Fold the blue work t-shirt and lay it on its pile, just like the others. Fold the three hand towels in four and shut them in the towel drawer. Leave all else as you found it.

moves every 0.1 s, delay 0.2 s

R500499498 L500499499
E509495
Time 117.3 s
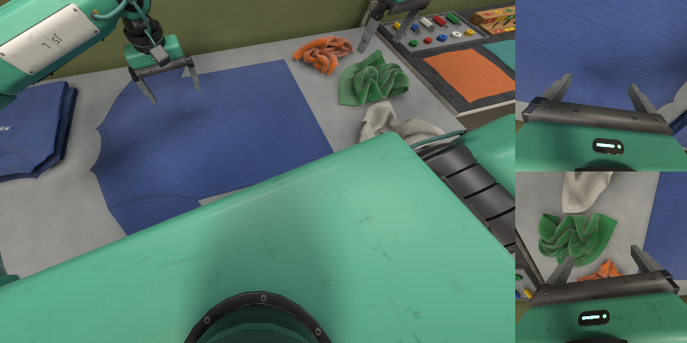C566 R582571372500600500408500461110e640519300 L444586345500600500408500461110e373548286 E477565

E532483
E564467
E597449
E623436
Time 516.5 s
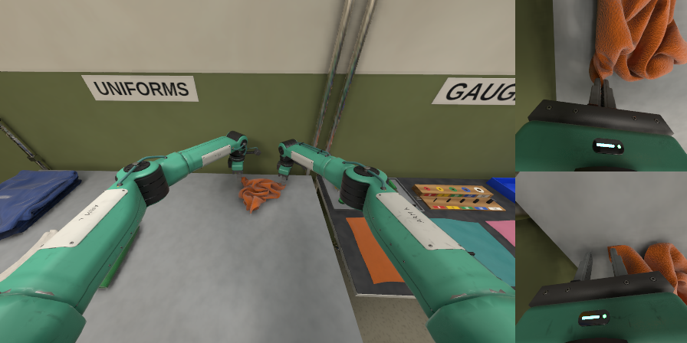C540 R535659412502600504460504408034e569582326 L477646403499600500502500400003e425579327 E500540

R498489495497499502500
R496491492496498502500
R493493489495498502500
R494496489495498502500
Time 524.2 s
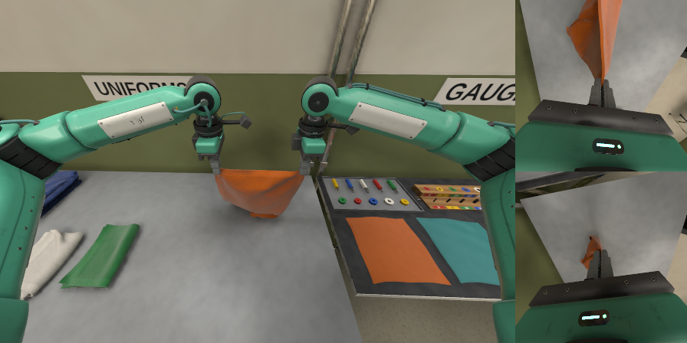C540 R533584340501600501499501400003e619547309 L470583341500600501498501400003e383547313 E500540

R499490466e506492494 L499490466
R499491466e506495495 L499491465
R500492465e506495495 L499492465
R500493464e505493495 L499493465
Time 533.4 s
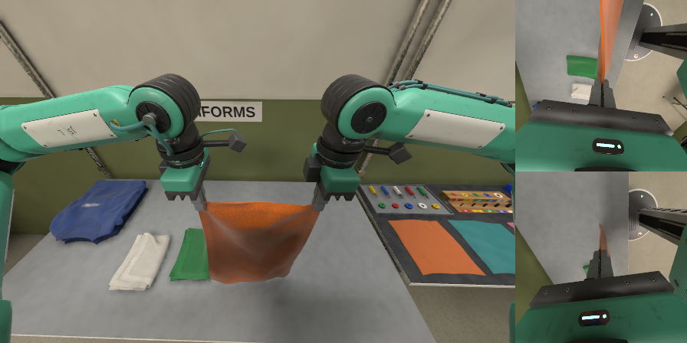C540 R533578305500600500499500400003e623540304 L469576307500600500498500400003e378540307 E500540

hold
hold
hold
hold
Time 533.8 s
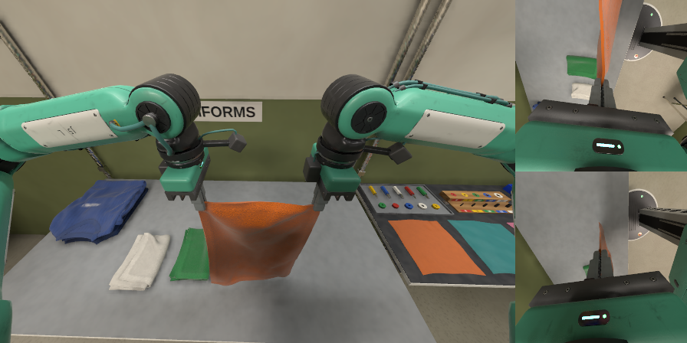C540 R533578305500600500499500400003e623540304 L469576307500600500498500400003e378540307 E500540

hold
hold
hold
hold
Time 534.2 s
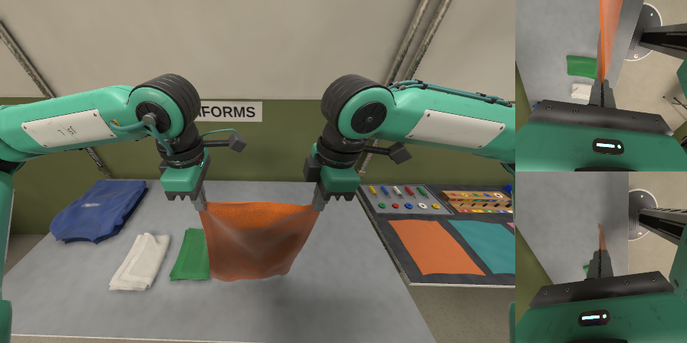C540 R533578305500600500499500400003e623540304 L469576307500600500498500400003e378540307 E500540

hold
hold
hold
hold
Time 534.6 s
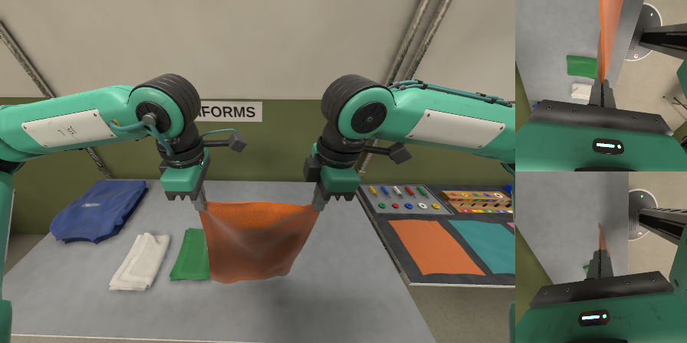C540 R533578305500600500499500400003e623540304 L469576307500600500498500400003e378540307 E500540

hold
hold
hold
hold
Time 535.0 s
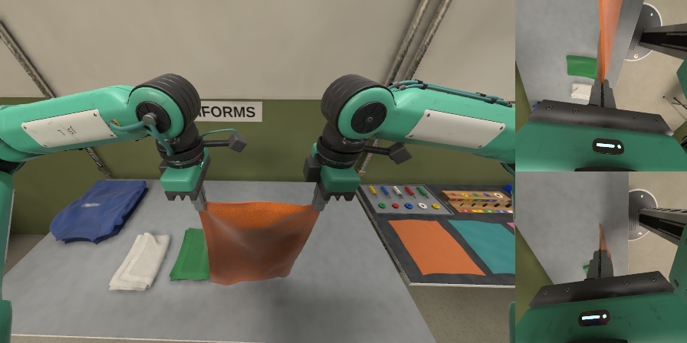C540 R533578305500600500499500400003e623540304 L469576307500600500498500400003e378540307 E500540

hold
hold
hold
hold
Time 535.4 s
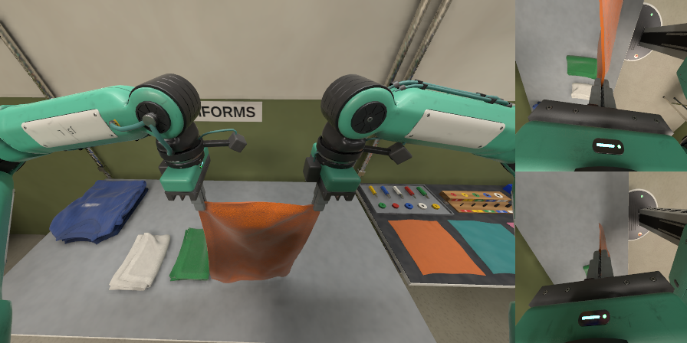C540 R533578305500600500499500400003e623540304 L469576307500600500498500400003e378540307 E500540

hold
hold
hold
hold
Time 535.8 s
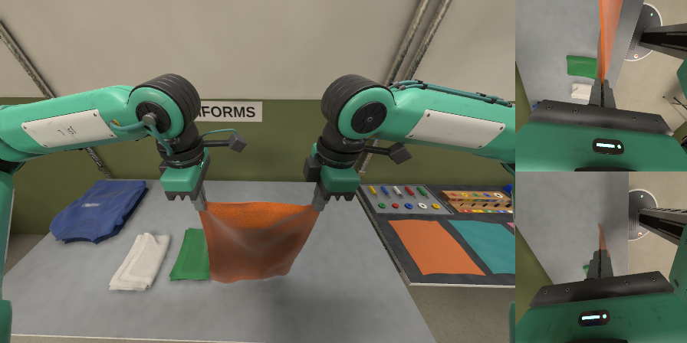C540 R533578305500600500499500400003e623540304 L469576307500600500498500400003e378540307 E500540

hold
hold
hold
hold
hold
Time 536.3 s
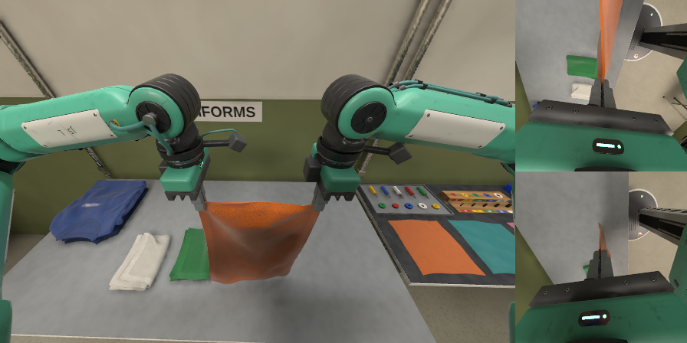C540 R533578305500600500499500400003e623540304 L469576307500600500498500400003e378540307 E500540

hold
R504500499 L502502498
R507501499 L504504498
R509502499 L506505498
R510502499 L506505498
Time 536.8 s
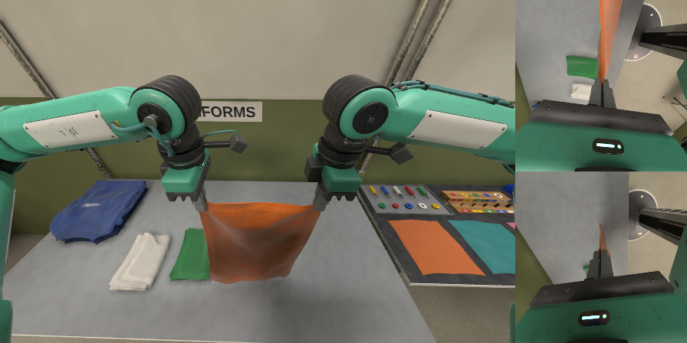C540 R534578306500600500499500400003e625540303 L469578306500600500498500400003e379541308 E500540

R509501499 L506505498
R508501498 L506505498
R509501499 L505506499500499500500
R509501499 L504505499
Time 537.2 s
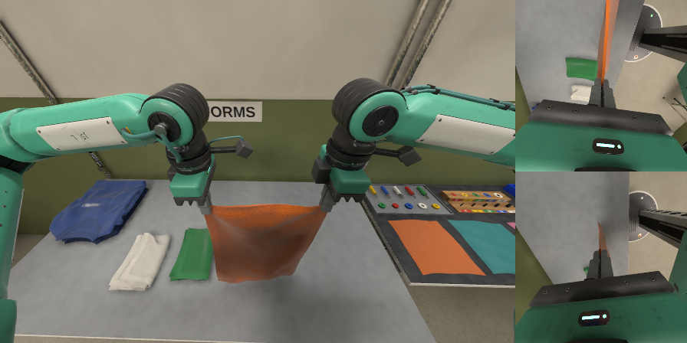C540 R538579306500600500499500400003e628542300 L472580306500600500498500400003e381542310 E500540

L503502499
L501500498
hold
hold
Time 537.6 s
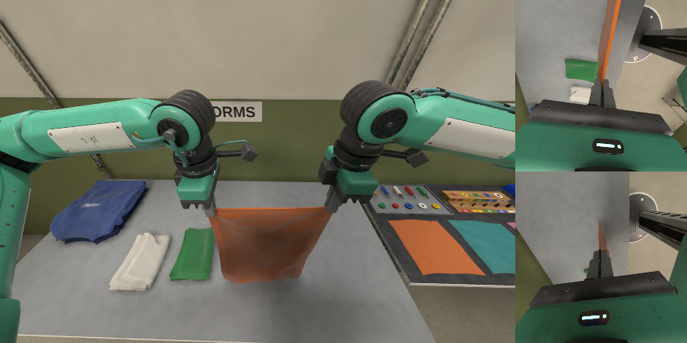C540 R540579306500600500499500400003e630543299 L473582306500600500499500400003e382542311 E500540

hold
hold
hold
hold
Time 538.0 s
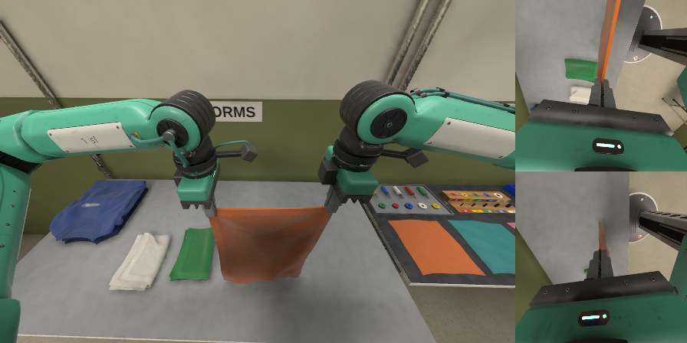C540 R540579306500600500499500400003e631543299 L473582306500600500499500400003e382542311 E500540

R500509500 L499509501
R499518503 L498518503
R499520510 L498520509
R499516516 L499516515
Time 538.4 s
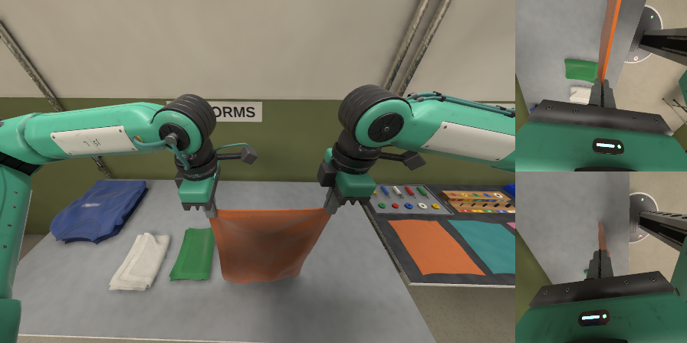C540 R540583306500600500499500400003e631545299 L473586307500600500499500400003e381545311 E500540

R500515519 L499515519
R500514519 L500514520
R500515518 L500514519
R501515518 L500515517
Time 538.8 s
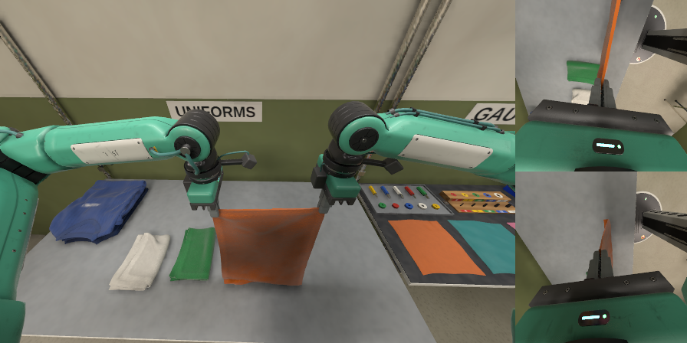C540 R540590314500600500499500400003e630550300 L473593315500600500499500400003e381550312 E500540

R501515518e498505502 L499515517
R500514518e497505503 L499514517
R499514517 L499514517
R500515517 L500515517
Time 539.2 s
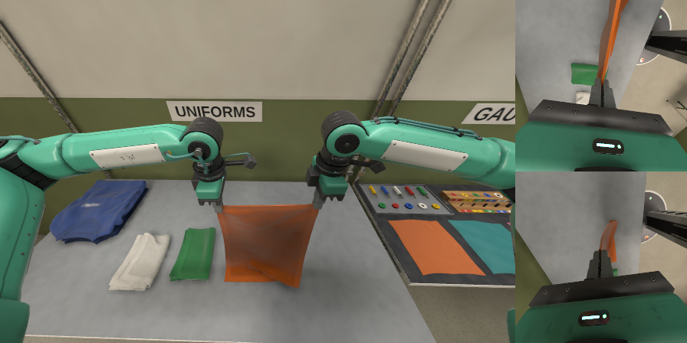C540 R540597323500600500499500400003e630553301 L473599323500600500499500400003e381554312 E500540

R500515517 L500516517
R500515517 L500515517e503505502
R500516517 L500515517
R500516516 L500515517
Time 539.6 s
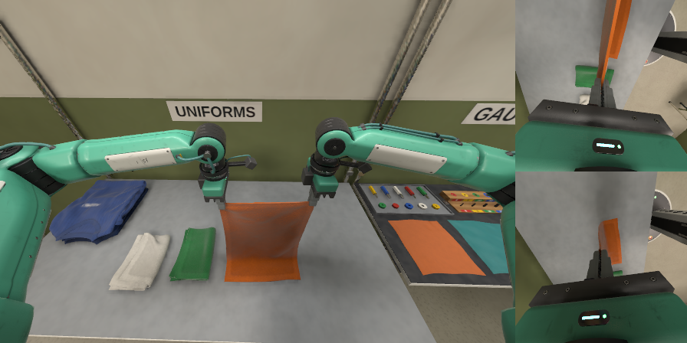C540 R540604331500600500499500400003e628557303 L473606331500600500499500400003e382558313 E500540

R500516516 L499516516
R500515517 L499516516
R500515517501500499500 L500516516
R500516516 L500516517
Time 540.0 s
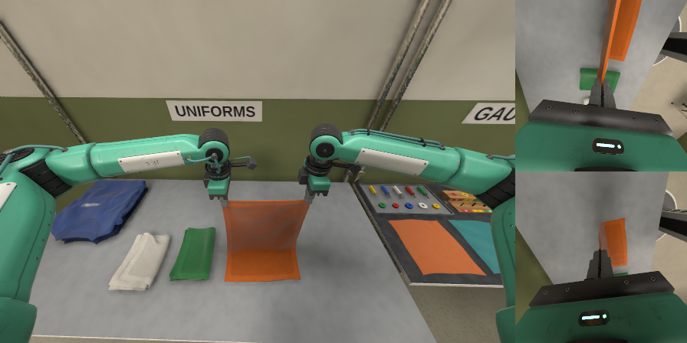C540 R540611338499600500499500400003e626561304 L473613339500600500499500400003e383561314 E500540

R501516516 L499516517
R501516516e495504504 L500516516
R500516516 L500516515
R500516516 L499515516
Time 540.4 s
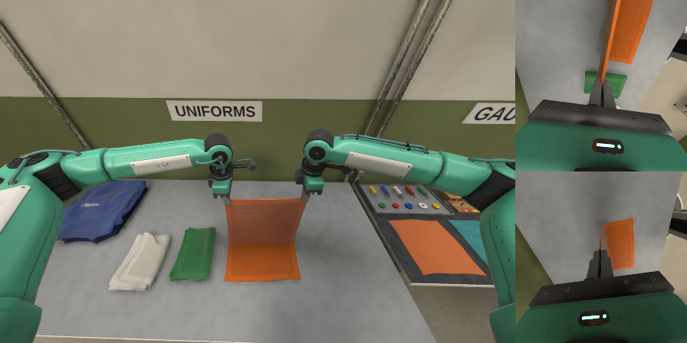C540 R540619346500600500499500400003e624564306 L473621346500600500499500400003e386565315 E500540

R500516516 L499516516
R500516516 L500516516
R500516516 L500516516
R500516516 L500516517
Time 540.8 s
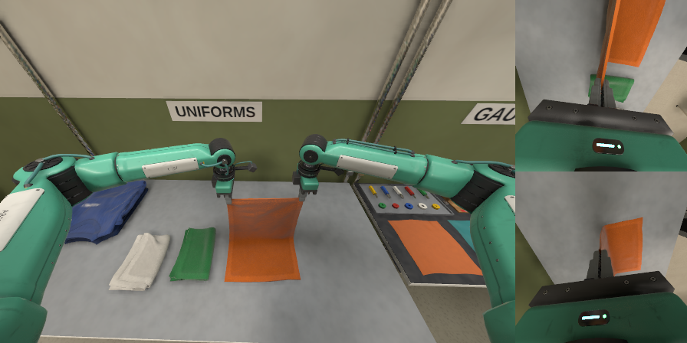C540 R540626353500600500499500400003e621567308 L473628354500600500499500400003e388569316 E500540

R501516516 L499516517
R500516516 L499516516
R500515516 L500516516
R500516516 L500516516
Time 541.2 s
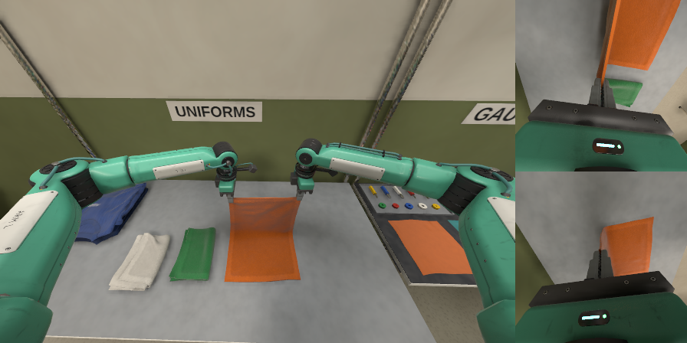C540 R540633361500600500499500400003e618571310 L473636362500600500500500400003e391572317 E500540

R500516516 L499516516
R500516516 L499516516
R501516516 L499516516
R500516516 L500515516
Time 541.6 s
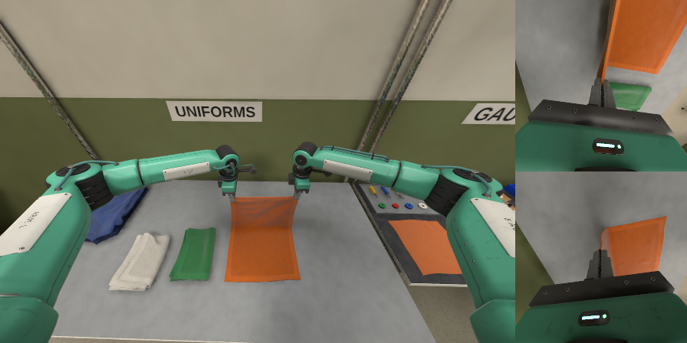C540 R540641369500600500499500400003e614575312 L473643369500600500499500400003e395576319 E500540

R500515516 L500515516
R500516516e485507507 L500516516
R500516515e485506507 L500517516
R501516515e486506506 L499516516
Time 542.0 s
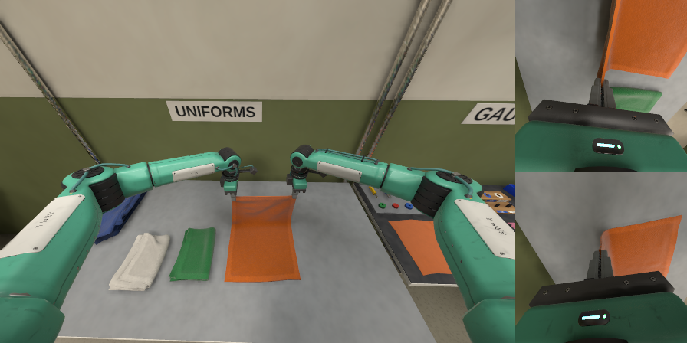C540 R540648376500600500499500400003e609578315 L473650377500600500500500400003e400579320 E500540

R501516515 L499516515
R500515515 L499515514
R500509509 L500510508
hold
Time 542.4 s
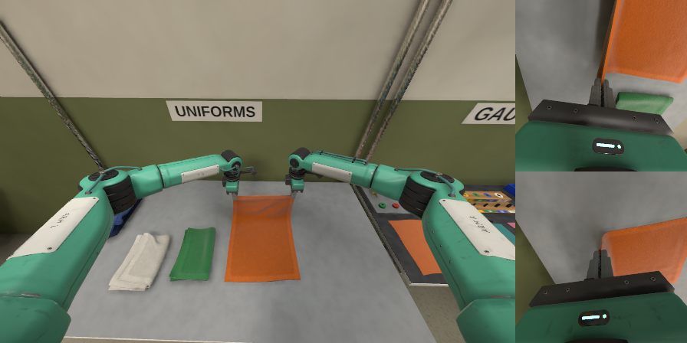C540 R540655383500600500499500400003e603581317 L473658384500600500500500400003e406583321 E500540

L499498499
hold
hold
hold
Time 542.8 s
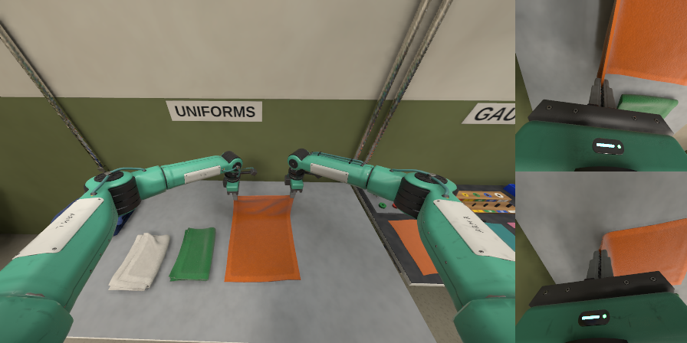C540 R540656384500600500499500400003e603581317 L473658385500600500500500400003e407583322 E500540

hold
hold
R499491489 L499490489
R498484480 L498482479
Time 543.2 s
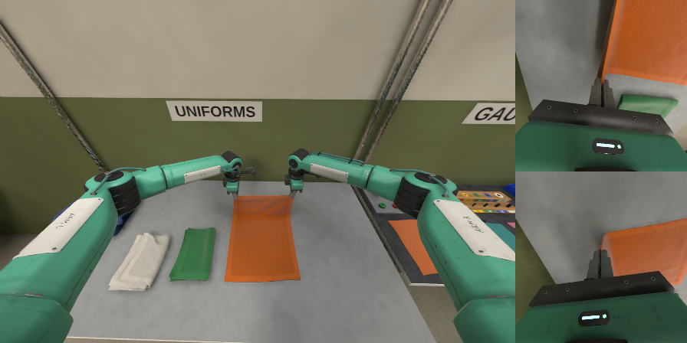C540 R540656384500600500499500400003e603581317 L473659385500600500500500400003e407583321 E500540

R498482475 L498479475
R498485475 L498483474
R498490476 L498489475500501501500
R498494476500499500500 L498494476501501501500
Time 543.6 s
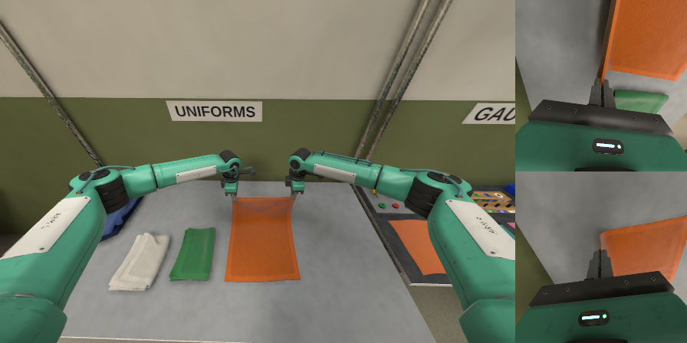C540 R540650375500600501499501400003e609579315 L473651375500600501500501400003e399580320 E500540

R499498475503499500500 L498497475504500500500
R498501474506500500500e515499491 L498499473506500500500
R498503473508500500500e514499491 L498501473507500500500
R498503474508500500500 L499503473508500500500
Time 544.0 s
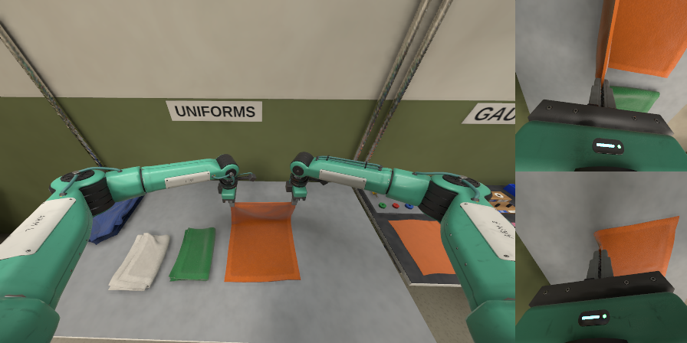C540 R539649364500600505500505400003e615578311 L472650365500600506499506400003e392579316 E500540

R499505475507500500500 L499505474508500500500
R499507477507500500500 L499506475507500500500
R499509477507500500500 L498507477506500500500
R499511478506500500500 L498510477506500500500e491504494
